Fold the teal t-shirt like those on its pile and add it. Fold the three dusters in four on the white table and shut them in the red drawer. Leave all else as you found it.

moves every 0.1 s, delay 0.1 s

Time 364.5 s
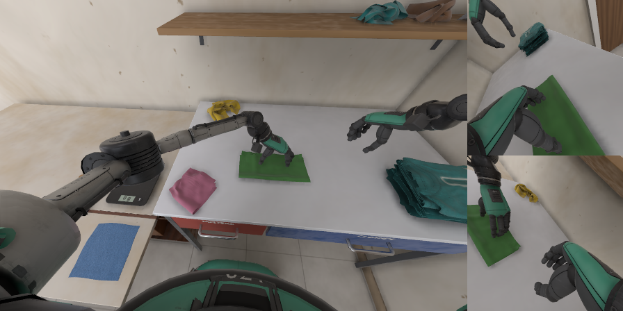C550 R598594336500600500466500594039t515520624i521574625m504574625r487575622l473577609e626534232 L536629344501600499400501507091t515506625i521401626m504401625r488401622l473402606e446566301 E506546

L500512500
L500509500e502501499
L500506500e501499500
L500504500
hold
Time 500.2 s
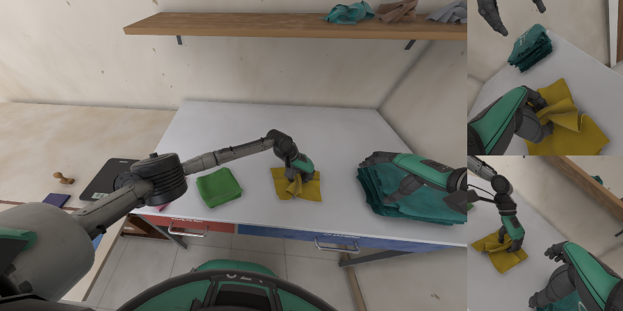C550 R594597302492598517485482597088t515495625i521599625m504598625r487599622l472599605e619536190 L556634327500600500400500503025t515471624i521432625m504431625r487436622l472434609e458576294 E506546

L499502500500500500500t500502501i500499501
L499503500500500499500
Lt500502501
L499503500500500499500t500506501i500495501m500497501r500495500l500495501
Lt500505500i500498500m500499500l500495500
Lt500511500i500493500m500494500r500490500l501489500
Lt500505501i500499500m500499500r500496500l501496500
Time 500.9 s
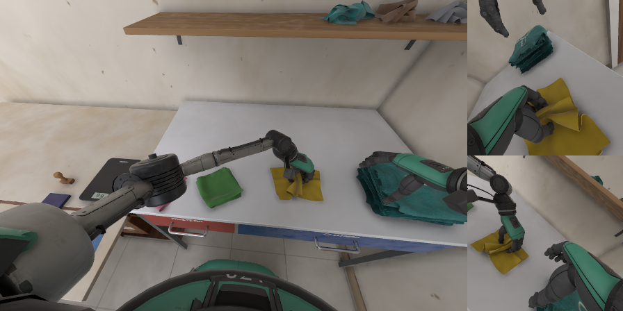C550 R594597302492598517485482597088t515495625i521599625m504598625r487599622l472599605e619536190 L557634327502600500400502503028t515473624i521430626m504429625r487432622l472430610e458577294 E506546

L499503500t500511501i500493500m500494500r500493500l500493500
Lt500508501i500496500m500497500r500498500l500498500
Lt500515500i500490499m500492500r500493500l500493500
Lt501510501i500499500m500499500r500499500l500499500
Lt501515500i500496500m500495500r500494500l500494500
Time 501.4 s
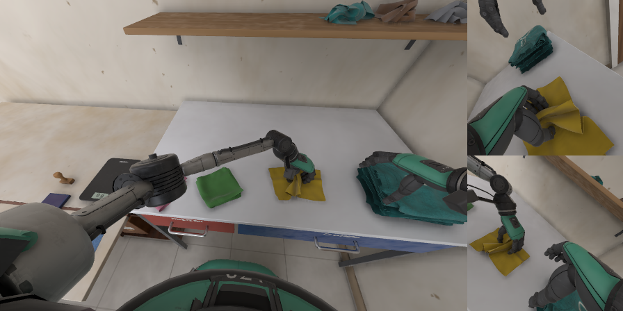C550 R594597302492598517485482597088t515495625i521599625m504598625r487599622l472599605e619536190 L557634327502600500400502503043t514481624i521423625m504423625r487424622l472421610e458577294 E506546

Li500499500m500498500r500497500l500497500
L498503500499500501500t502516499i500493500m500492500r500491499l500492500
Lt502509500i500497500m500497500r500497499l500498500
Lt502511499i500493500m500492500r500493500l501497500
Lt501512498i500489500m500486500r500490500l500492497
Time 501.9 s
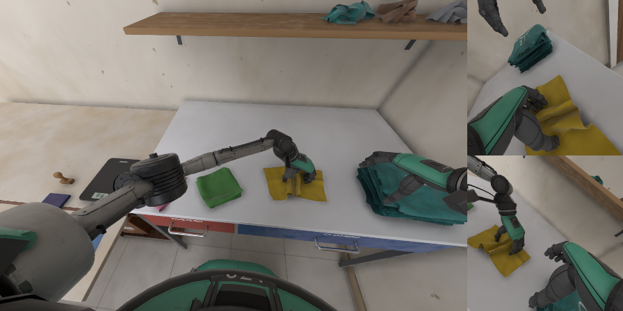C550 R594597302492598517485482597088t515495625i521599625m504598625r487599622l472599605e619536190 L556634327501600500400501503067t515499624i521416625m504417625r487415621l472413610e458576294 E506546

Lt501514498i500485500m500482500r500488500l500491497
L500502500t500510499i500487499m500484500l500493497
Lt499498501i500496499m500489499
Lt499493502i500499500m500493499r500497500l499494498
Lt499492502i500501501m500496500l499495498
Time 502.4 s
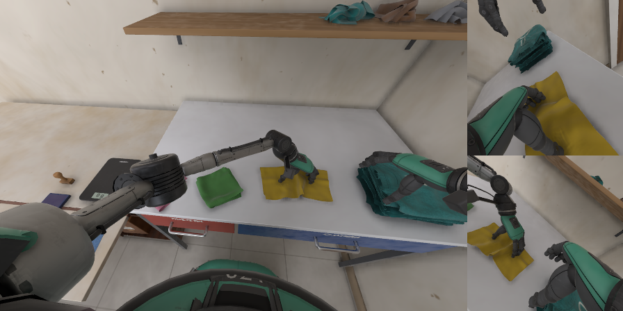C550 R594597302492598517485482597088t515495625i521599625m504598625r487599622l472599605e619536190 L556634327501600500400501503096t516513622i521400625m504397625r487403621l473406607e458577294 E506546

Lt499494502i500499500m500497500r500496500l499495498
Lt499495502i500499500m500504501
Lt499497501i500497500m500504501r500496500l500497499
hold
Lt499499501i500498500m500500501r500497500l500497498
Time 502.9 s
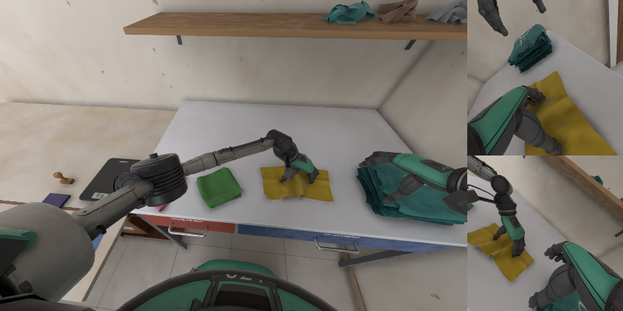C550 R594597302492598517485482597088t515495625i521599625m504598625r487599622l472599605e619536190 L556634327501600499400501503096t515508624i521399625m504396625r487398622l472400605e459576294 E506546

Lt499500500i500499500
hold
Lt499500500m500499500l501501501
Lt500502499i500497499m500497500r500498500l501500500
Lt500503499l500499499
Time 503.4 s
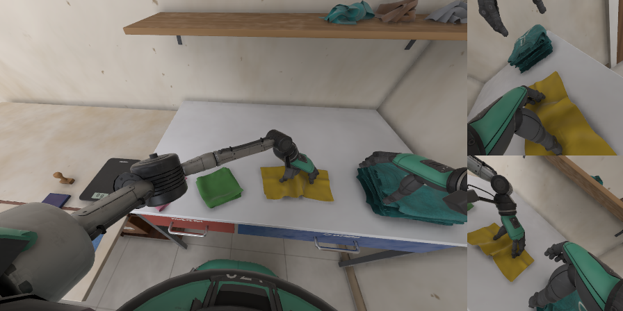C550 R594597302492598517485482597088t515495625i521599625m504598625r487599622l472599605e619536190 L556634327501600500400501503096t515509624i521397625m504396625r487396622l472397603e458576294 E506546

Lt500503499m500497500l500498499
Lt500503499
hold
hold
hold
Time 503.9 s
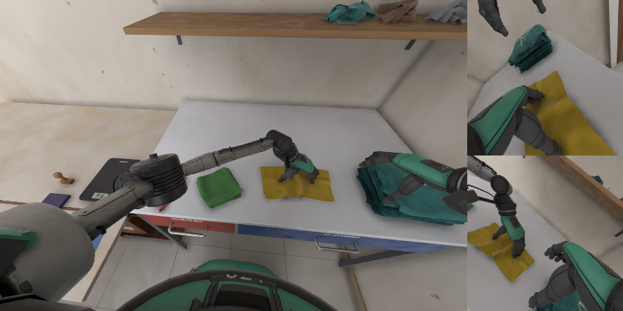C550 R594597302492598517485482597088t515495625i521599625m504598625r487599622l472599605e619536190 L556634327501600500400501503096t514513623i521394624m504393625r487394622l472396602e458576294 E506546

hold
Lt501500500
Lt501499500m500501500
hold
Lt501498500
hold
Lt501497500m499501500
Lt501497501
Lt501497501m499502501
Lm500502501
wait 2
Lt500498500
Lm500502500
hold
Lm500503500
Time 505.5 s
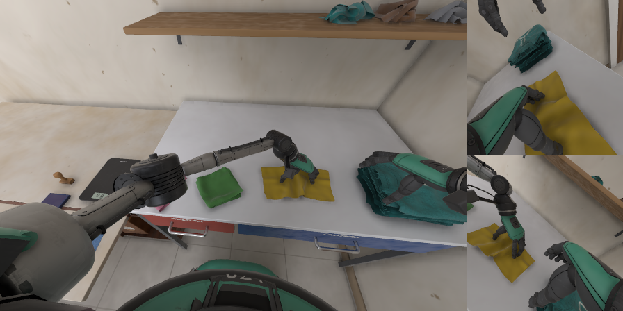C550 R594597302492598517485482597088t515495625i521599625m504598625r487599622l472599605e619536190 L556634327501600500400501503096t516509623i521394624m504393625r487394622l472395602e458576294 E506546

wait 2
Lt499499501
Lm500501501
Lt499499500
hold
Lm501501501
hold
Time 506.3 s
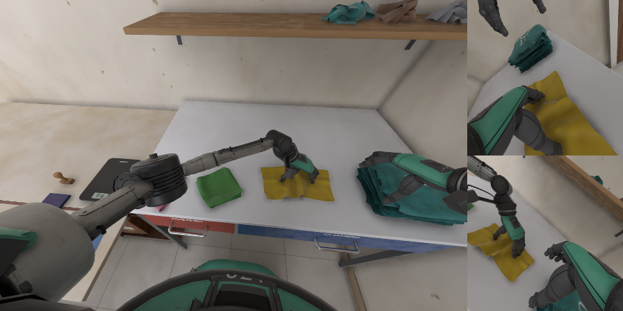C550 R594597302492598517485482597088t515495625i521599625m504598625r487599622l472599605e619536190 L556634327501600500400501503096t515508623i521394624m504394625r487394622l472395602e458576294 E506546

hold
Lm500501500
hold
hold
hold
Lm501500500
Lm501500500
Lt501500500m500500501
Lm499500500
hold
hold
hold
hold
hold
hold
hold
hold
Lm500500501
hold
hold
hold
hold
Lm500501500
hold
hold
hold
hold
hold
Lm500501500
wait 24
L500493500
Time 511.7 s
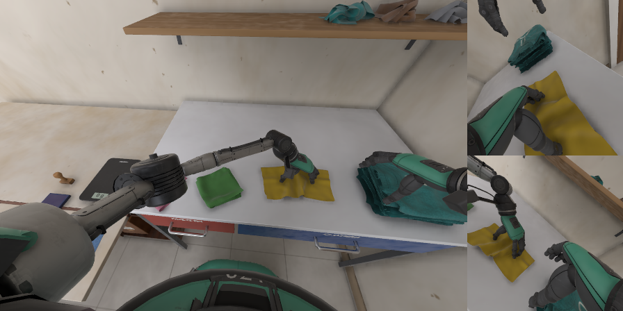C550 R594597302492598517485482597088t515495625i521599625m504598625r487599622l472599605e619536190 L556634327501600500400501503096t516509623i521394624m504394625r487394622l472395602e458577294 E506546

L500486499500500501500e497492506
L500483500t500501501
L500487499i500502501m500502500r500502500l500502501
L500492499t499501501
L501496499500501501500t499497501i500502501m500502500r500502500
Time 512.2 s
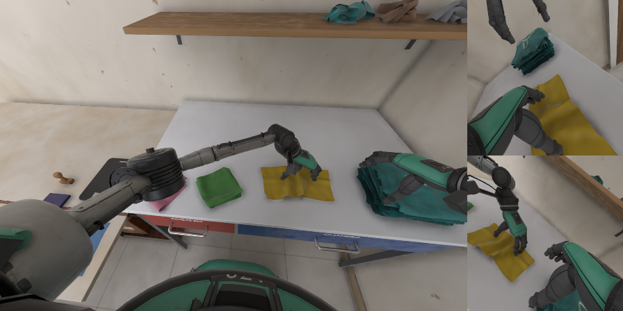C550 R594596302492598517485482597088t515495625i521599625m504598625r487599622l472599605e619536189 L557629327501600500400501503096t516510623i521395625m504395625r487395622l472397603e457574295 E506546

Lt499495501i500502501m500501500r500503500l500502501
L501498499500501500500t500490502i500504501m500501500r500506500l500504502
Lt500497500i500504500m500505500r500504500l500501501
Lt500497500i500504500r500505500l500502501
L501500500i500504499m500505500r500504500
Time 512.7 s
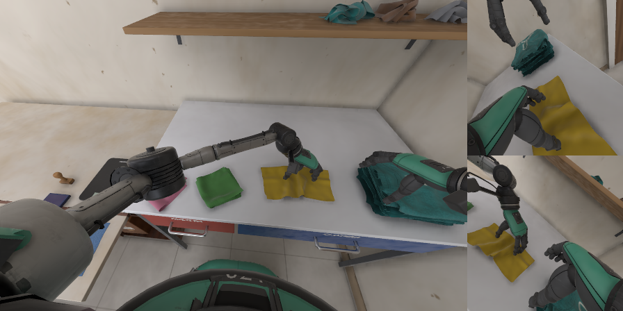C550 R594596302492598517485482597088t515495625i521599625m504598625r487599622l472599605e619536189 L557628327500600500400500504087t515503625i521401626m504399625r487401622l472400604e458573296 E506546

L501499500500501500500t500497500i500504500m500505500r500505500l500503502
Lt500497500i500505500m500505500r500504500l500505502
Lt500497500i500506500m500505500r500505500l500505502
L501500499t500497500m500505500l500505502
L501500499500501500500i500505500m500505500r500505500l500505502
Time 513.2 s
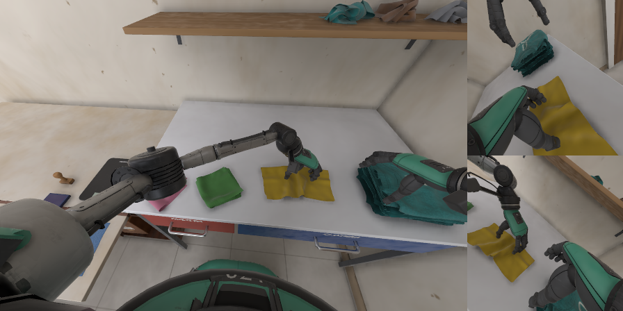C550 R594596302492598517485482597088t515495625i521599625m504598625r487599622l472599605e619536189 L557628327500600500400500505076t515499625i521409625m504407625r487408622l472406607e458573296 E506546

Lt500497499m500505500
L500499500i500505500m500505500r500505500l500505501
Lt500497500m500505500r500504500
L500499500500501500500t500494500i500505500m500505500r500505500l500504500
hold
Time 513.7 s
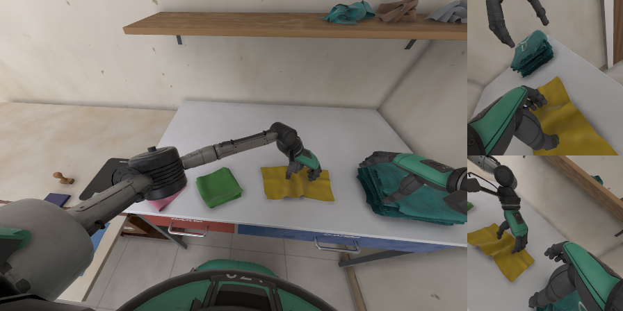C550 R594596302492598517485482597088t515495625i521599625m504598625r487599622l472599605e619536189 L557627327500600500400500506065t515495624i521415625m504415625r487415622l472413609e458573296 E506546

Lt500495500
Lt500496500i500503500m500502500
L500500499t500498500i500502500m500502500r500502500l500502500
Lt500497500m500501500
L500501500t500492500i500504500m500503500r500504500l500504500
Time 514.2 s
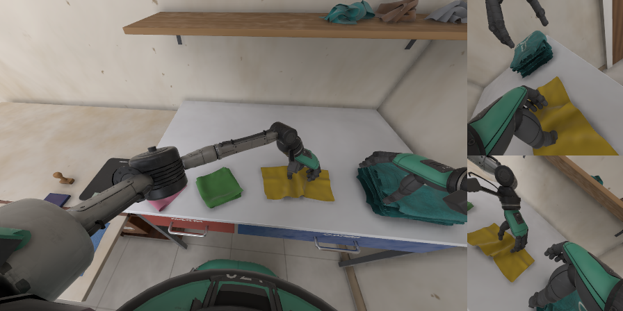C550 R594596302492598517485482597088t515495625i521599625m504598625r487599622l472599605e619536189 L557627326500600500400500507054t515488624i521420625m504418625r487418622l472416609e459573296 E506546

L500502500t499500500i501500500m500501500
L500502500t500494500i500504500m500503500r500504500l500504500
L500502500t500499500i500502500r500502500
L500503500t500496500m500501500
L500506500t501490498i500506499m500504499
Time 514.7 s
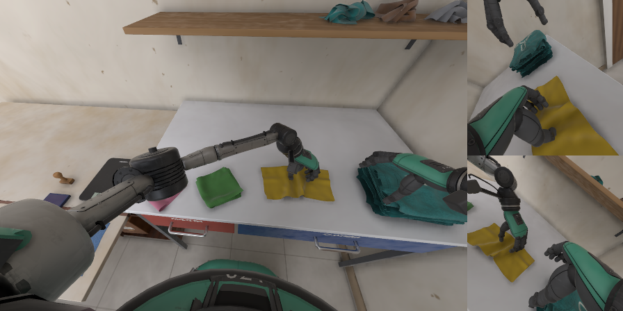C550 R594596302492598517485482597088t515495625i521599625m504598625r487599622l472599605e619536189 L557628326500600500400500507045t515482624i521423625m504421625r487423622l472421609e459573295 E506546

L500508500t500501500i500501500m500502500e500499500
L500509499i500499500e500497502
L500508500e499496502
L500508500e500497501
L500507500e500497501
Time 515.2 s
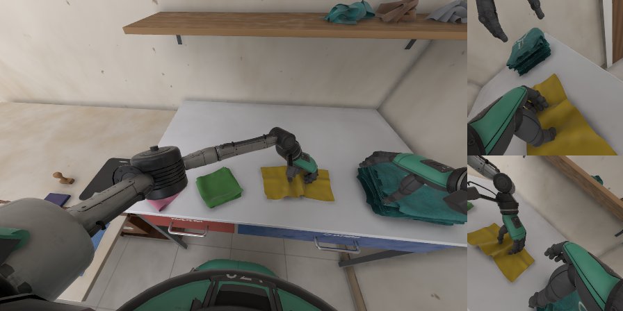C550 R594596302492598517485482597088t515495625i521599625m504598625r487599622l472599605e619536189 L557632326500600500400500507044t515482624i521424625m504423625r487423622l472421609e459573296 E506546

L500505500500500499500e499497501
L499503500t500498500i500502500m500503500r500503500l500502500e499497501
Re500502500 L499503500t500494500m500501500r500506500l500506500e499498501
Lt501486498i500506499m500503499r500506500
Lt502476495i500511498m500506499r500505500l500504500
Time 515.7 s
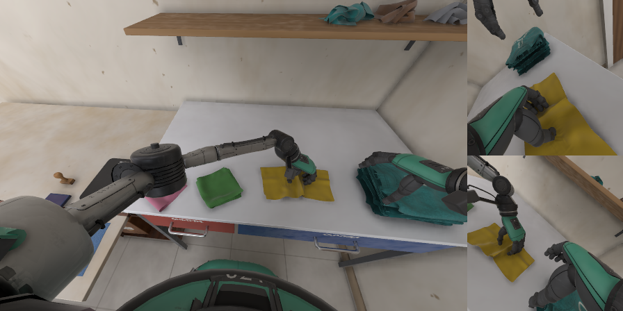C550 R594597302492598517485482597088t515495625i521599625m504598625r487599622l472599605e619537190 L558634327501600500400501506041t515481624i521426625m504425625r487427622l472425609e459571297 E506546

Lt503472491i500515497m500508498r500503500l500503500
L500502500500500499500t502478492i500513497m500508498r500504500l500504500
L499501500t501488496i500509498m500507499r500506500l500506500
Lt500497500r500506500l500505500
Lm500503500r500505500l500505500
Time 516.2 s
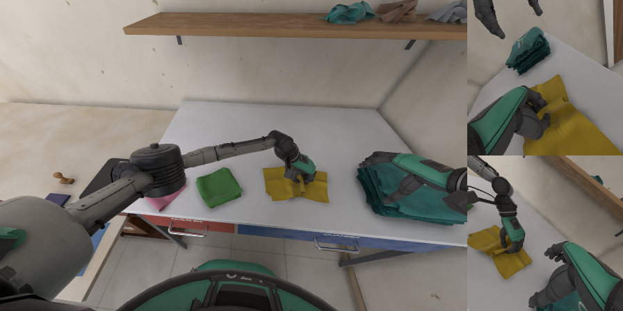C550 R594597302492598517485482597088t515495625i521599625m504598625r487599622l472599605e619537189 L557635327502600500400502506002t517454618i521439623m504436623r487434622l472432609e459572296 E506546

L500500500500500499500t500497500i499507499m500503500r500504500l500504500
Lt500495499i499507499m500504500
Lt501492497i499509498m500504500r500502500l501502500
L499501500t501490496i500510497m500505499r500503500l501503500
Lr500503500
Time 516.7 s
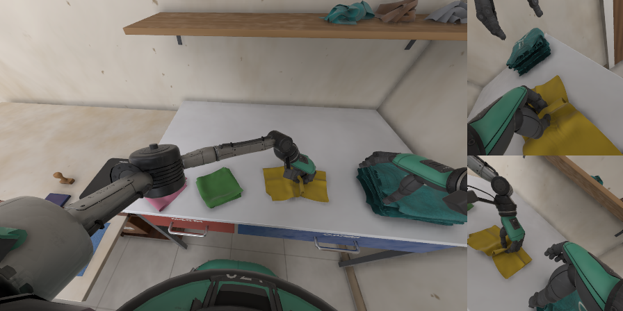C550 R594597302492598517485482597088t515495625i521599625m504598625r487599622l472599605e619537189 L558634327503600500400503507000t516455619i520440624m504439624r487439622l472437609e458572296 E506546

Lt502488495i500511497m500505499l500503500
L499500500500500499500t502486494i499513496m500506499r500502500
Lt502485493m500506498r500502500l500502500
Lt502483493i499514495m500507498r500502500l500502500
Lt502483492i500515494r500502500
